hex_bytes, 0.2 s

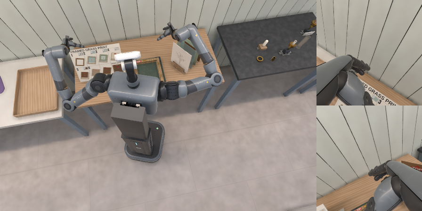R 30 1024 960, -75 64 16, 39 24 89, 96, tips 17 -13 122, 29 106 123, 6 107 125, -18 107 121. L -567 1060 911, 50 67 56, 81 -14 -56, 96, tips 17 13 122, 29 -106 123, 6 -107 125, -18 -107 121. Base. Camera 1529, 0 92 39, 100 0 0

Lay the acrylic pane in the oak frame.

7518567BC79B81A81E0008008468137FA7BA80D8007B48008067B4800800800800800800800000800800800800800800800800800800800800800800800
